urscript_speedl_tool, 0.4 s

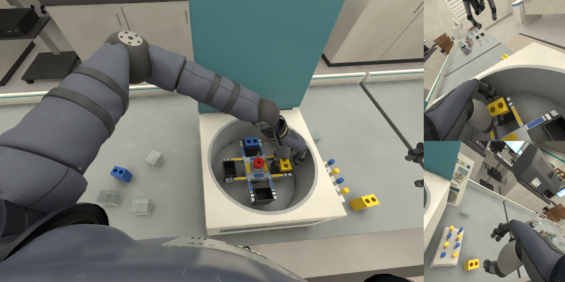R 481 391 164, 0 100 0, 36 0 93, 50, tips 15 14 124, 24 79 125, 6 79 125, -10 40 66, -21 39 60. L 234 522 245, 2 99 -17, -100 0 -10, 27, tips 15 -24 124, 24 -66 125, 6 -67 125, -10 -42 56, -22 -42 51. Base. Camera 668, 0 85 53, 100 0 0

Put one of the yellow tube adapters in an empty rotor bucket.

speedl(in_tool([0.000, 0.000, 0.000, 0.00, 0.00, 0.00]), a=5) # right
rq_move(121) # right
set_thumb([0.000, 0.000, 0.000]) # right
set_index([0.000, 0.000, 0.000]) # right
set_middle([0.000, 0.000, 0.000]) # right
set_ring([0.000, 0.000, 0.000]) # right
set_little([0.000, 0.000, 0.000]) # right
speedl(in_tool([0.002, 0.008, -0.017, -0.01, 0.00, -0.02]), a=5) # left
rq_move(178) # left
set_thumb([-0.008, 0.070, 0.020]) # left
set_index([0.005, -0.039, 0.010]) # left
set_middle([0.002, -0.033, 0.012]) # left
set_ring([0.001, 0.000, -0.002]) # left
set_little([0.000, 0.000, 0.000]) # left
set_base([0.000, 0.000, 0.000])
